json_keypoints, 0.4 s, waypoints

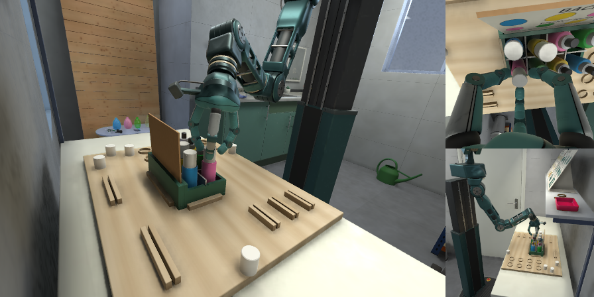R 434 305 992, 8 -2 -100, -28 -96 0, 37, tips 0 -27 153, 23 13 153, -23 13 153. Base. Camera 536 728 1158, -27 -89 -35, -96 27 8
{"arm": {"points": [424.3, 307.5, 1111.6, 441.7, 332.3, 992.0, 426.0, 277.3, 992.0], "thumb": [0.0, -27.1, 152.6], "index": [23.2, 13.4, 152.7], "middle": [-23.2, 13.4, 152.8]}, "base": [0.0, 0.0, 0.000]}

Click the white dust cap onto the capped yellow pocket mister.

{"arm": {"points": [452.6, 295.5, 1143.2, 465.0, 321.6, 1023.3, 451.9, 266.5, 1023.4], "thumb": [0.0, -26.3, 152.6], "index": [22.7, 13.1, 152.8], "middle": [-22.9, 13.5, 152.8]}}
